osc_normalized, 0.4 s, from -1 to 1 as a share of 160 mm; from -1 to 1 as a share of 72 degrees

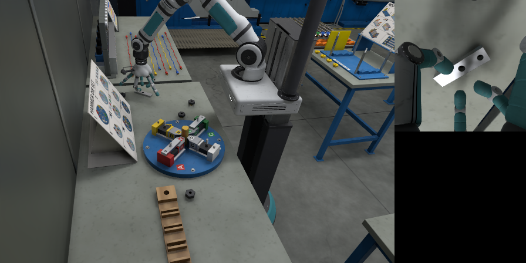R 533 -268 39, 0 0 -100, -53 -85 0, 40, tips 0 -28 133, 113 -37 129, 16 23 132, -16 22 133, -113 -36 129. Base. Camera 520 1104 835, -18 -76 -62, -98 16 8

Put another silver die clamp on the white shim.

[-0.001, 0.004, -0.021, 0.000, 0.000, 0.000, 0.50, 0.000, 0.000, 0.000, 0.000, 0.000, 0.000, 0.000, 0.000, 0.000, 0.000, 0.000, 0.000, 0.000, 0.000, 0.000, 0.000, 0.000, 0.000]
